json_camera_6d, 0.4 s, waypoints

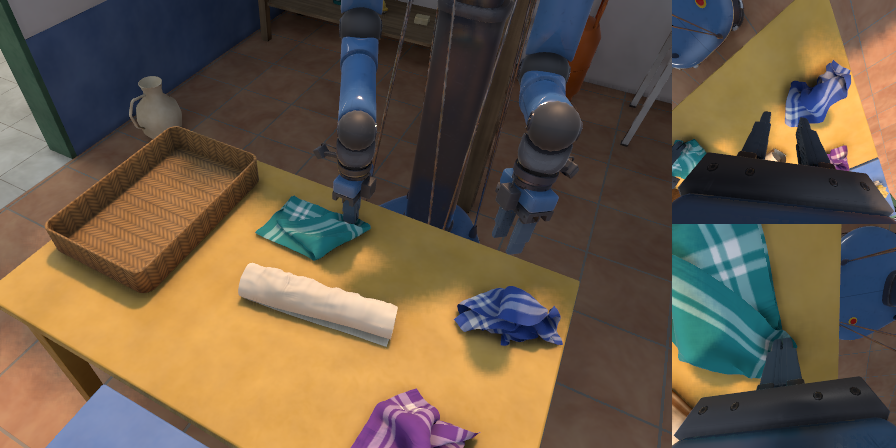R 33 -19 1116, -3 71 70, 47 -61 64, 2. L 309 27 905, -11 79 61, 29 61 -74, 37. Base. Camera 810, 2 -69 -72
{"right": {"position": [0.033, -0.019, 1.116], "rotation": [-0.883, -0.347, 0.316, 0.468, -0.610, 0.640], "gripper": 0.002}, "left": {"position": [0.309, 0.027, 0.905], "rotation": [0.950, -0.098, 0.295, 0.292, 0.607, -0.739], "gripper": 0.037}, "base": [0.000, 0.000, 0.000]}

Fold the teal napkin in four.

{"right": {"position": [0.028, -0.031, 1.109], "rotation": [-0.891, -0.344, 0.296, 0.452, -0.616, 0.645], "gripper": 0.004}, "left": {"position": [0.309, 0.027, 0.905], "rotation": [0.950, -0.099, 0.295, 0.292, 0.607, -0.739], "gripper": 0.037}, "base": [0.000, 0.000, 0.000]}
